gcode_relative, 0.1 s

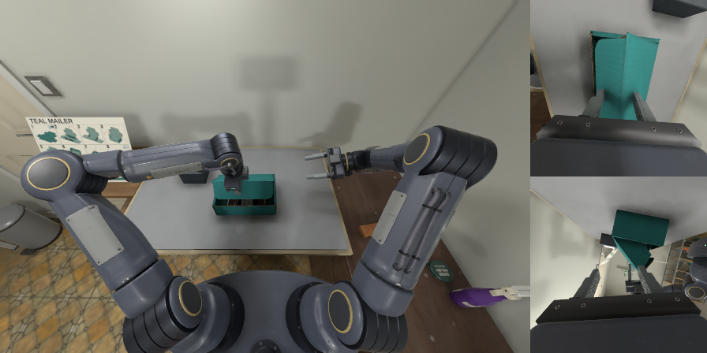R 512 -169 1081, 10 94 -32, -96 0 -29, 70. L 438 97 1071, 26 0 -97, 97 -1 26, 52. Base. Head 0 50. Camera 49 -1 1587, 64 0 -77, 0 -100 0

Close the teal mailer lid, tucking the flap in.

T2 G91 G1 X-0.6 Y-0.9 Z-4.4 A-0.2 B-1.0 C0.5 S51.3
